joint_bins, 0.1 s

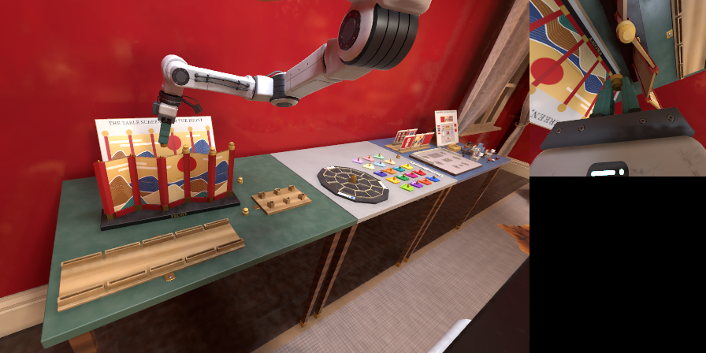R joints 16 63 -89 102 62 -85 12, 800 307 250, 6 20 -98, -95 30 0, 18. Torso joints 600. Base. Camera -22 456 570, 72 -51 -47, -52 -85 13

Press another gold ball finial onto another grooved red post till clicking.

117 132 130 124 132 128 124 0 128 128 128 128
